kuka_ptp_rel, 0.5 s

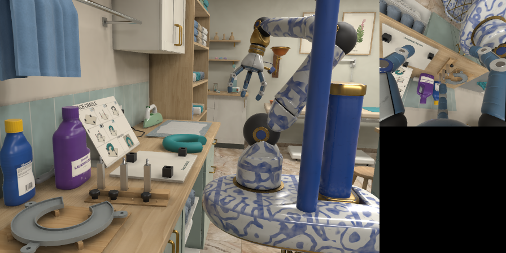R joints 4 -39 -49 112 -13 92 -140, 119 -229 345, 23 15 -96, -4 99 14, 106, tips 0 -63 147, 52 30 147, -52 30 147. Torso joints 591. Base. Camera 121 964 452, 16 -97 -20, -98 -17 2

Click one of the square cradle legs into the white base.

PTP_REL {A1 3.43, A2 -0.18, A3 2.23, A4 12.01, A5 11.84, A6 -12.35, A7 -1.81}
GRIP(100.3)
SET_thumb({thumb_x 0.0, thumb_y 2.0, thumb_z 0.4})
SET_index({index_x -1.3, index_y -0.9, index_z 0.1})
SET_middle({middle_x 1.3, middle_y -0.9, middle_z 0.1})
